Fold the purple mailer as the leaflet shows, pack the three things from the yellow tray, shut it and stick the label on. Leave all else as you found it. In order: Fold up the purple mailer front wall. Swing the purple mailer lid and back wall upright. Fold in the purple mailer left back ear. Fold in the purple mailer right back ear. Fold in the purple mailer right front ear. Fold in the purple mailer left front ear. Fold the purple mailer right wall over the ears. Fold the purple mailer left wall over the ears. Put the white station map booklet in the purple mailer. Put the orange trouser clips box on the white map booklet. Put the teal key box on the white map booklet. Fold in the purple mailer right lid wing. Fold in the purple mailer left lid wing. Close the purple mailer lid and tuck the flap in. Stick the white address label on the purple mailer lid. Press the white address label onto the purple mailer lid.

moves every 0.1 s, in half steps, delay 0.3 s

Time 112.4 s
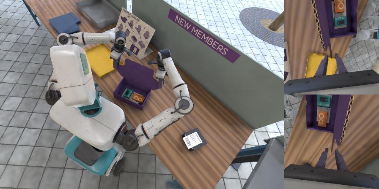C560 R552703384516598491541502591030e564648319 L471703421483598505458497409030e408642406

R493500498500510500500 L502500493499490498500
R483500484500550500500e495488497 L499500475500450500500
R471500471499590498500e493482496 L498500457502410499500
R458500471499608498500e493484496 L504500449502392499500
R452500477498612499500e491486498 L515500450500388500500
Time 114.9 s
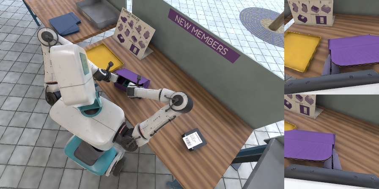C560 R521722388530576558587503451003e555631314 L473723413531576557589498455002e395627395

R489472478
R491454463501500502536
R527466465500500508500
R557488473498500521500
R546496478494502550500
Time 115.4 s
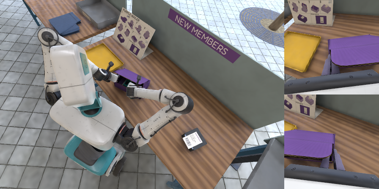C560 R520720386530576558587503451014e555630312 L473723414531577556589497455002e395627395

R523494479488504572500
R496482487490500588500
R485474490491500592500
R485470490492500594500
R485464490493498596500
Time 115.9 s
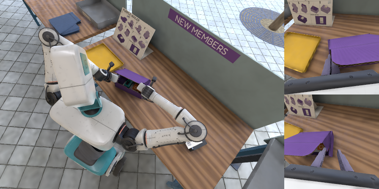C560 R527714379500584555581532452050e573646283 L473723413531576557589498455002e395627395

R488462489493498596500
R491458490495498595500e504546484
R493454490495498595500e503534497
R499454490493498592500
R503466495494498566500
